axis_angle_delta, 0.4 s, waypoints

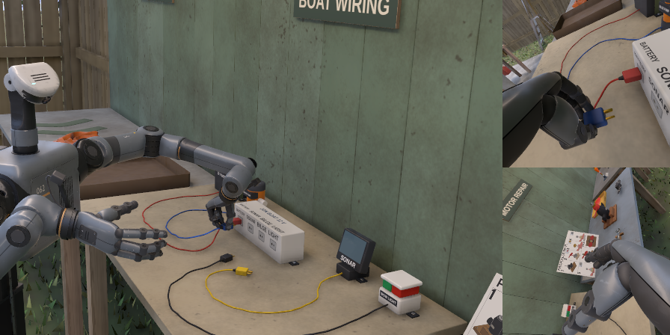R 492 -256 383, 60 80 -1, 75 -57 -33, 96, tips 17 -13 122, 29 106 123, 6 107 125, -18 107 121. L 434 509 88, 9 17 -98, 88 -48 0, 19, tips 16 -29 123, 25 -64 125, 6 -64 125, -14 -43 57. Base. Camera 991 -1384 858, -23 93 -28, 97 25 3

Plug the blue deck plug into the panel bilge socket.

right position: 0.0 0.0 0.0; rotation: 0.53 -0.39 0.75 0.1
left position: 6.8 -1.0 -2.1; rotation: 0.03 0.05 -1.00 10.5; gripper: 0.4; thumb: 0.6 -3.8 -1.7; index: -0.2 2.0 -0.8; middle: 0.0 2.1 -1.0; ring: 0.0 0.0 0.0
base: 0.0 0.0 0.0
